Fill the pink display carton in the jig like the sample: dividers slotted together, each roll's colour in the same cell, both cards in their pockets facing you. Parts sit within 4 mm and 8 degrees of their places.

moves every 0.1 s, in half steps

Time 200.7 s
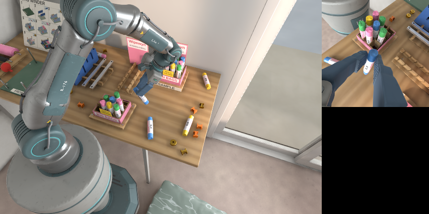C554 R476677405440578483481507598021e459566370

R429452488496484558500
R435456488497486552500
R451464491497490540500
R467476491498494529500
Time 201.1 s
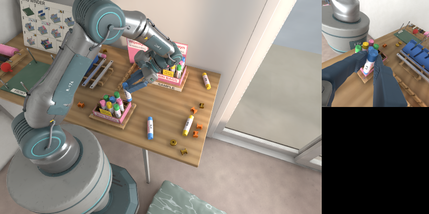C554 R464669403418552475470499595021e463571374

R483486494498496514500
R492494497498498506500
hold
hold
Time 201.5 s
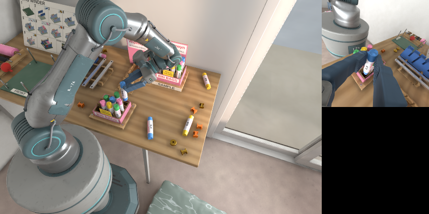C554 R462667403415546473468498595021e464573375

hold
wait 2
R493502495
R490504492499500502500
R490508492501500503500
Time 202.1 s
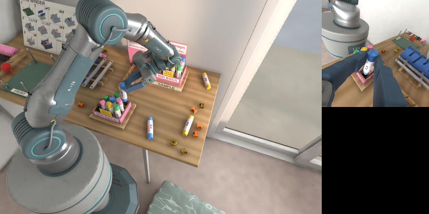C554 R461668402415545473469498595021e464573375

R493514495501500503500
R497520497499500504500
R500526500499500504500
R500532500499500504500
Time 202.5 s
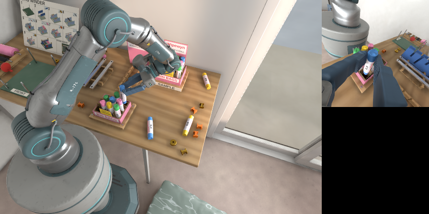C554 R460672402414543473469497595021e466576377

R498538499
R496540499
R494538498501500498500
R493534497502500494500
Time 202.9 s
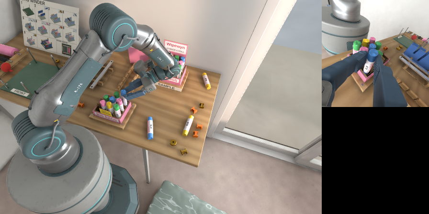C554 R460681402413542473469497595021e469582380

R493528495503500493500
R494518498503500493500
R494510498
hold
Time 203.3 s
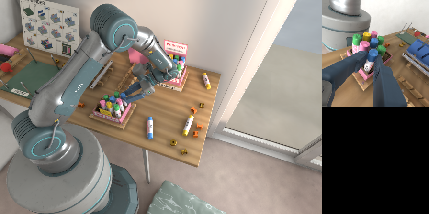C554 R459686402415546473469497595021e469582380

R498500499501500498500
R498498499
hold
R498496499500500500509
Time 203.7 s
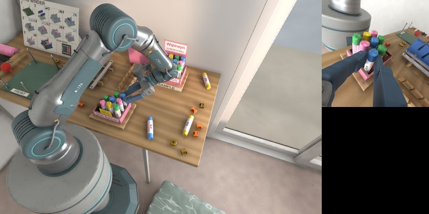C554 R459686402416546473468497595021e469582380

hold
hold
R497498497
hold
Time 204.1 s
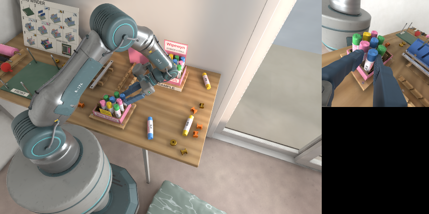C554 R459686402415546473468497595030e469582380

hold
R498498499
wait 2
R499494502
R505490504
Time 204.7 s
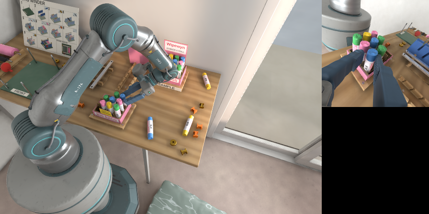C554 R460686402415546473469497595030e469582380

R515480506500502500500
R525470507500506500500
R532466499499514497500
R534472489496526494503
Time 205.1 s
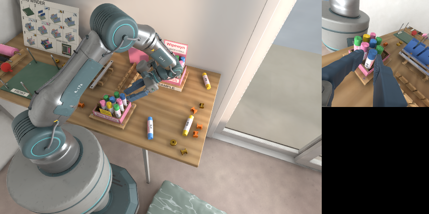C554 R465681403415547477473498596030e470580377

R531486474495540494500
R528502465494550492500
R529514461493556491500
R528518462494556492500
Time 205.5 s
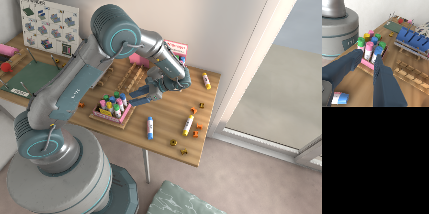C554 R472681397414551505507503600033e474575364

R529520460493556491500
R531520459491556490500
R531518458492554490500
R530518459493554490500
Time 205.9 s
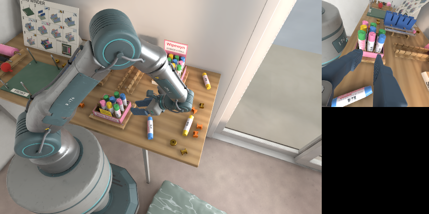C554 R479685388426556536547506588033e476570348

R533520459493554490500
R532520458492556491500
R535520456493556490500
R533518455492554491500
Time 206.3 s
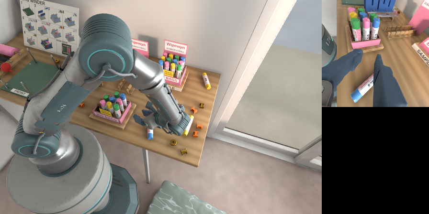C554 R486690379449563559579506561033e474566335

R534518455492554490500
R535520455491554491500
R534520456493554491500
R531516460494550492500
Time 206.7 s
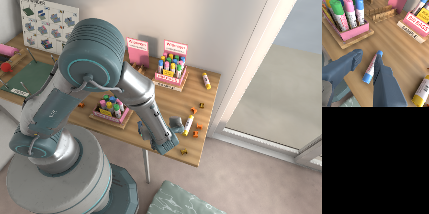C554 R494695370480568570597503525033e471563325

R521512468493536494500
R513508478495522495500
R507504489498512498500
hold
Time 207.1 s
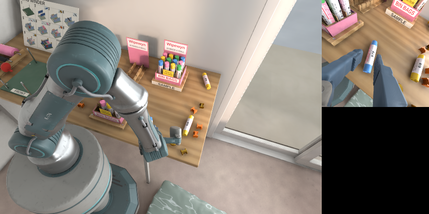C554 R498697365496570571600500505033e469562321

hold
hold
hold
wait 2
R500504500
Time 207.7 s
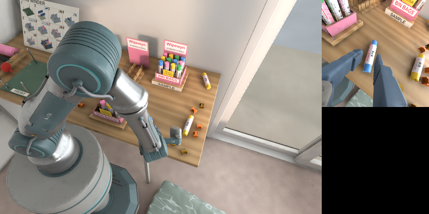C554 R498697365496570571600500505033e469562321

R500514500
R502526498
R500530498
R498530498
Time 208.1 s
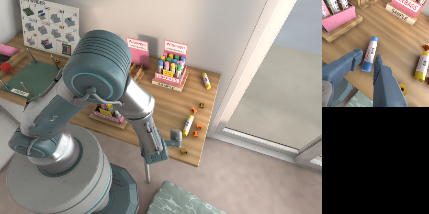C554 R499703365496570571600501505033e474566321

R496524498
R494516498
R496508500
R496502500
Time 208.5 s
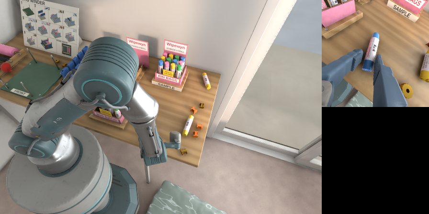C554 R498706365496570571600500505033e478569321

hold
hold
R498496500500500500486
hold
R498498498
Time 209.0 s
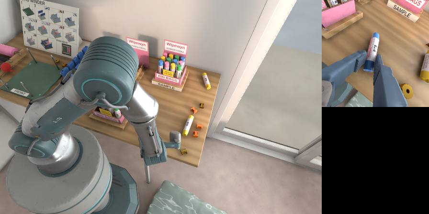C554 R498706365496570571600501505023e478569321

hold
hold
R498498500
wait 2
R498490500
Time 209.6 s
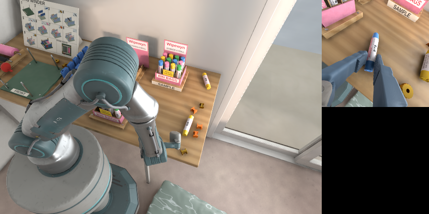C554 R498706365496570571600501505022e478569321

R496480500
R486458505498498502500
R474440511498494508500
R455424518495490514500
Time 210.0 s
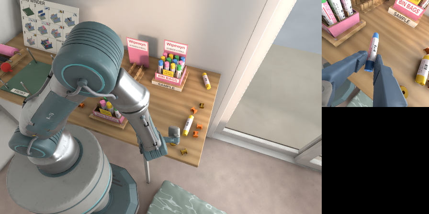C554 R495697366491571570600504508022e471563322

R441414524491488518500
R431408530486484518500
R430408531480480516500
R429412529476478514500
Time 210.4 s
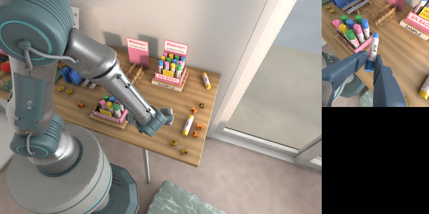C554 R481678373475578558597518518022e449550329

R431418528472476511500
R432430526468476508500
R434444525463476509500
R433458522459474505500
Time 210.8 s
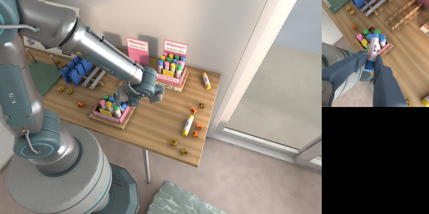C554 R467665378462587531591530528022e429543334

R434466523456474500500
R435470522454474493500
R437472522456474485500
R442474521458474480500
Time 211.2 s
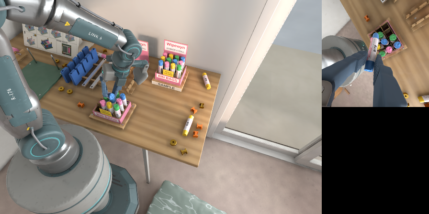C554 R453659383468594493588533535022e419542336

R446476522460474474500
R448482522465476469500
R451488521468476463500
R452500520470476462500
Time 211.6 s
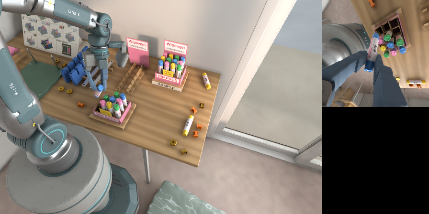C554 R443656388496593464588521544022e414542340

R454512520471476461500
R460524520473476460500
R464534519476474460500
R467538516477476462500
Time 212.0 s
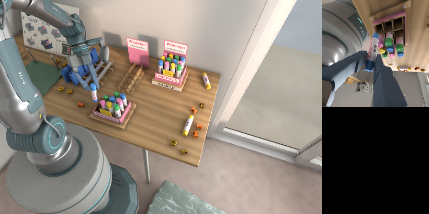C554 R435662393531581449582505557022e410544354

R471538513479480467500
R480530510486486479500
R489522504492490488500
hold
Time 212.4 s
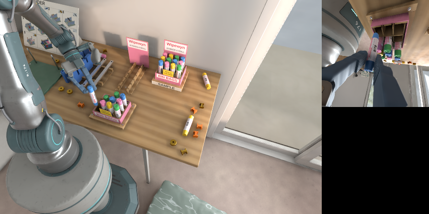C554 R431668395548569446576499565022e404550369

R500502497
hold
hold
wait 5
R503498497
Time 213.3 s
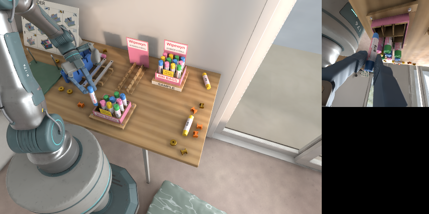C554 R431668395547570446576499565022e404550370

hold
R503498497
hold
hold
R505502497501500498500
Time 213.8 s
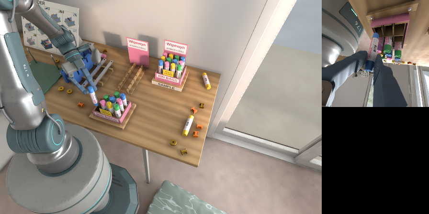C554 R431669395547570446576499565022e404550370

R508508496
R508512496501500498500
R505516497501500498500
R503520497500500497500
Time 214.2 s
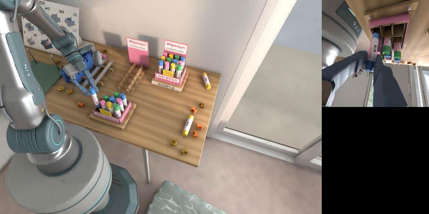C554 R433671395548570446576497565022e405551372

R501526498498500496500
R500532500
R498538499498500499500
R500540497
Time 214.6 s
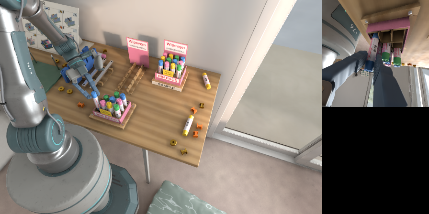C554 R433678395549568445576497565022e404555379

R501540496502500501500
R502534494505500504500
R502526494506500505500
R504518495505500504500
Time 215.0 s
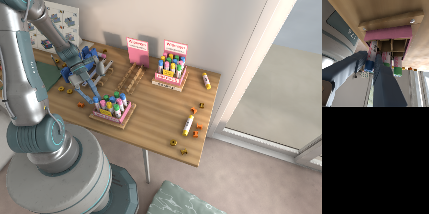C554 R433686394548570447576497565022e404558383

R502510497503500502500
R501504498
R501500498502500501500
hold
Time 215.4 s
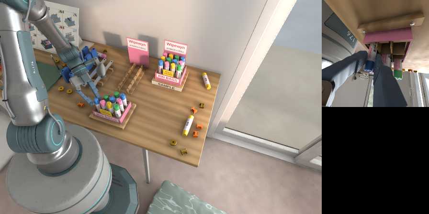C554 R433688394547571448576497565022e404558384

hold
R500498497500500500509
hold
hold
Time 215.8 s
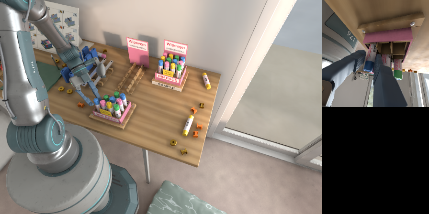C554 R433688394547571447576497565031e404558384

R501498498
hold
hold
hold
R500494500500500500503
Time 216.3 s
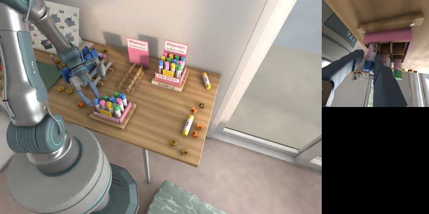C554 R433688394547571447576497565031e404558384

R498490506
R492476514
R488462521
R503450518502506501500
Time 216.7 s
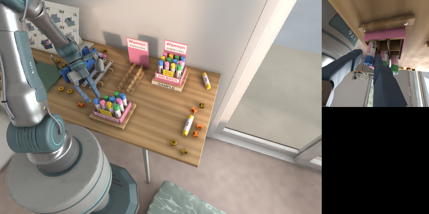C554 R431682398547571447576497564034e404557381

R528446510502512501500
R565454495503518500500
R593468484503524500500
R613482480503530502500
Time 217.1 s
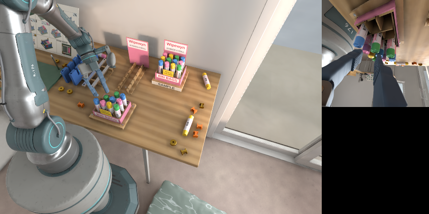C554 R446674397538573442585497552034e412553375

R619492476504532500500
R620500475504530500500
R618506477504530500500
R618516479503530499500
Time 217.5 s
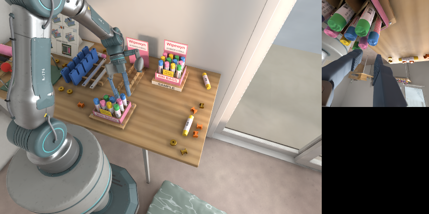C554 R471674392522575438595497530034e428555375

R616524479503528499500
R615530478504528499500
R615534478504528499500
R614536478504528501500
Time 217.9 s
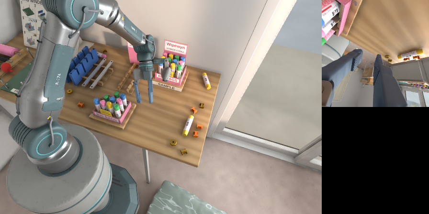C554 R496681388507577436600498509034e446563377

R612538480504530500500
R613536481504530500500
R614536481504528498500
R613538480504528498500
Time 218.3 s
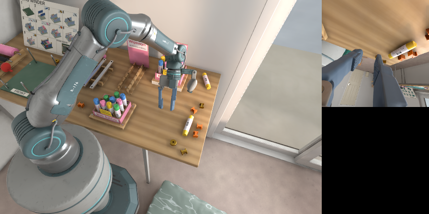C554 R520688384492578438599499486034e466576377

R611538482504528500500
R607536483502528500500
R599532484502526500500
R573526487504518499500
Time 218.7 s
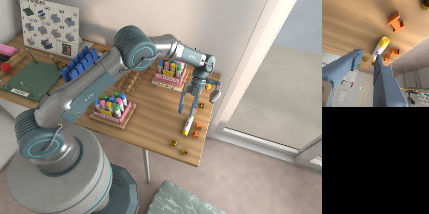C554 R543696380479579443594500466034e483595375

R546516493502512499500
R520506497
hold
hold
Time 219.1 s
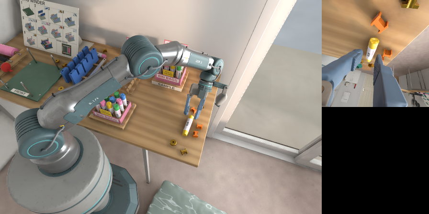C554 R547697380477580444593500463034e488602373

hold
hold
hold
R497498499
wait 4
R496496500
hold
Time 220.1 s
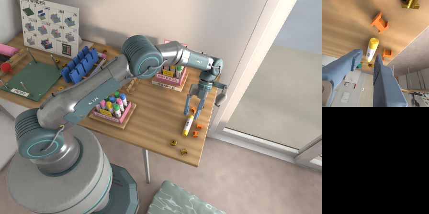C554 R547697380477580444593500463034e488602374

hold
hold
R497504499
R497514497502502499500
R497524497
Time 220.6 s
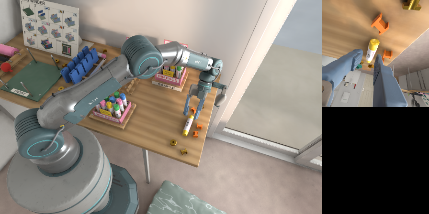C554 R547699380477580444593500463034e488603374

R497530497
R496530500
R496524500
R496514500
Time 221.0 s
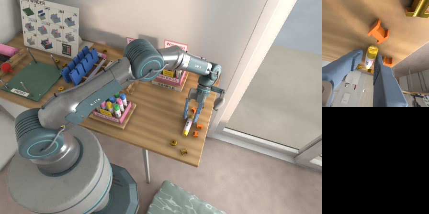C554 R546705380477580444593500462034e489606374

R496506500
hold
R497498499
R497498499499502498485
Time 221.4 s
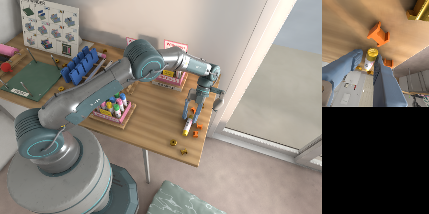C554 R546707380477580445593500462034e490607374

hold
R497496499500500500500
hold
hold
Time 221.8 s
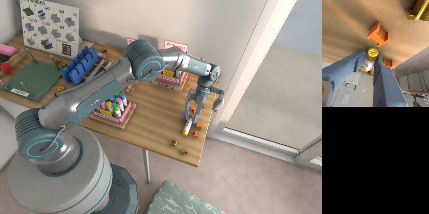C554 R546707380477580444592500462023e490607374

hold
hold
hold
R497490499
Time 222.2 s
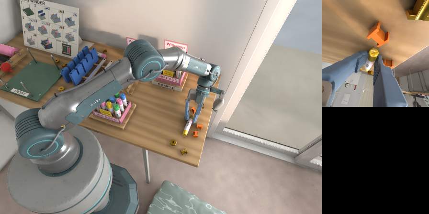C554 R546707380477580444592500462021e490607374

R497478499
R495458498501498502500
R489442500502494504500
R476436505503484512500
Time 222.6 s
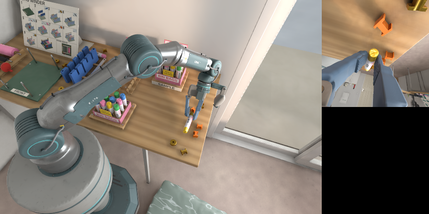C554 R545698380477580444594502465021e488602374

R460442508503472520500
R447454512505462528500
R439462513507458531500
R437468514507456535500
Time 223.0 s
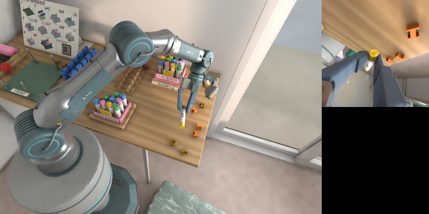C554 R534689383477578441597523493021e481592375

R435468514507454536500
R437468514506454536500
R437468514506454533500
R437468513507454534500
